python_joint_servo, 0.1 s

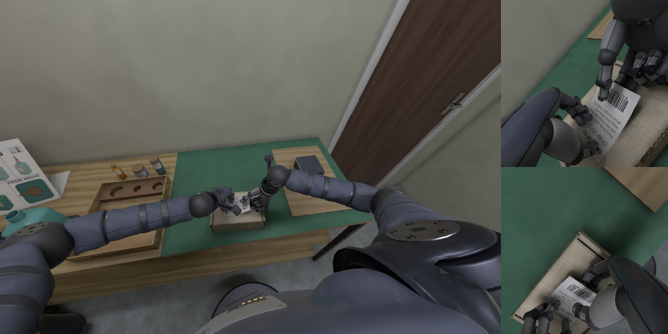R joints 26 48 -52 113 55 -71 155, 444 -132 111, 26 80 -54, -10 -53 -84, 17, tips 15 30 124, 24 62 125, 6 62 125, -10 41 59, -22 41 53. L joints 65 19 -103 99 26 -52 69, 464 -63 96, -1 -6 -100, -81 58 -3, 28, tips 15 -25 125, 24 -69 126, 7 -68 126, -9 -40 66, -21 -39 59. Torso joints 868. Base. Camera 121 -28 726, 61 -24 -76, -37 -93 0
right.servo_j([0.455, 0.836, -0.903, 1.977, 0.955, -1.233, 2.710])
right.gripper.move(0.017)
right.move_thumb(0.015, 0.030, 0.124)
right.move_index(0.024, 0.062, 0.125)
right.move_middle(0.006, 0.062, 0.125)
right.move_ring(-0.010, 0.041, 0.059)
right.move_little(-0.022, 0.041, 0.053)
left.servo_j([1.135, 0.338, -1.801, 1.736, 0.454, -0.900, 1.212])
left.gripper.move(0.028)
left.move_thumb(0.015, -0.025, 0.125)
left.move_index(0.024, -0.069, 0.126)
left.move_middle(0.007, -0.068, 0.126)
left.move_ring(-0.009, -0.040, 0.066)
left.move_little(-0.021, -0.039, 0.059)
torso.move(0.868)
base.move(0.000, 0.000, 0.000)

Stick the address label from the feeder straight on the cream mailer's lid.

right.servo_j([0.456, 0.836, -0.902, 1.974, 0.957, -1.233, 2.708])
right.gripper.move(0.022)
right.move_thumb(0.015, 0.029, 0.124)
right.move_index(0.024, 0.070, 0.125)
right.move_middle(0.006, 0.063, 0.125)
right.move_ring(-0.010, 0.040, 0.063)
right.move_little(-0.021, 0.039, 0.058)
left.servo_j([1.134, 0.335, -1.804, 1.728, 0.460, -0.895, 1.208])
left.gripper.move(0.029)
left.move_thumb(0.015, -0.027, 0.125)
left.move_index(0.024, -0.070, 0.126)
left.move_middle(0.007, -0.071, 0.127)
left.move_ring(-0.010, -0.040, 0.066)
